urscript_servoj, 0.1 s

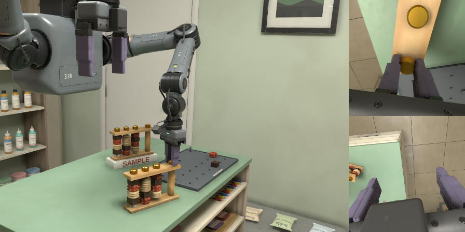R joints -30 147 26 78 -83 49 109, 511 -428 515, 0 0 -100, 0 -100 0, 94. L joints 105 17 -129 108 -53 3 -119, 421 99 150, 0 0 -100, -90 43 0, 25. Torso joints 655. Base. Camera 926 -977 563, -41 89 -20, 90 43 4
servoj([-0.5279, 2.5580, 0.4569, 1.3541, -1.4464, 0.8574, 1.9098]) # right
rq_move(0) # right
servoj([1.8281, 0.3030, -2.2467, 1.8914, -0.9330, 0.0601, -2.0688]) # left
rq_move(187) # left
set_torso([0.655])
set_base([0.000, 0.000, 0.0000])

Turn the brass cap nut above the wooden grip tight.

servoj([1.8642, 0.2754, -2.2975, 1.8950, -0.8799, 0.0813, -2.5201]) # left
rq_move(255) # left
set_base([0.000, 0.000, 0.0002])
